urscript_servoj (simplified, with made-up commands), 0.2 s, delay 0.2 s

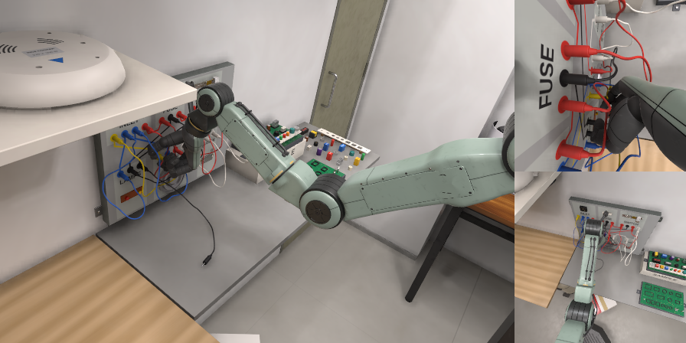R joints -44 43 77 7 -95 130, 593 567 196, 8 86 -50, 24 -51 -83, 7, tips 22 38 129, 24 75 131, 8 53 86, -14 49 77. Torso joints 732. Base. Camera -303 610 790, 78 -29 -55, -26 -96 13
servoj([-0.7679, 0.7435, 1.3475, 0.1273, -1.6557, 2.2767])
rq_move(239)
set_thumb([0.022, 0.038, 0.129])
set_index([0.024, 0.075, 0.131])
set_middle([0.008, 0.053, 0.086])
set_ring([-0.014, 0.049, 0.077])
set_torso([0.732])
set_base([0.000, 0.000, 0.0000])

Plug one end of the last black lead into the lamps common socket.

servoj([-0.6787, 0.5811, 1.7195, 0.2157, -1.7985, 1.9729])
rq_move(233)
set_thumb([0.022, 0.035, 0.129])
set_index([0.023, 0.077, 0.130])
set_middle([0.008, 0.052, 0.090])
set_ring([-0.014, 0.048, 0.079])
set_base([0.000, 0.000, -0.0002])
